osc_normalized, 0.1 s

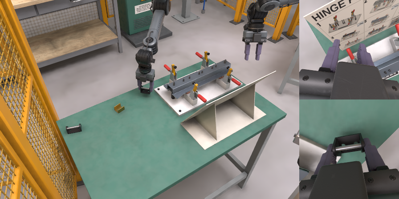R 251 -300 60, 0 0 -100, -28 -96 0, 57. L 327 210 302, 39 0 -92, -9 -100 -4, 38. Base. Camera 1315 -266 986, -72 -1 -69, 1 100 -2

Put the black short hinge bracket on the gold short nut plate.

[0.009, 0.080, 0.144, 0.000, 0.005, 0.038, 0.09, 0.000, 0.000, 0.000, 0.000, 0.000, 0.000, 0.19, 0.000, 0.000, 0.000]
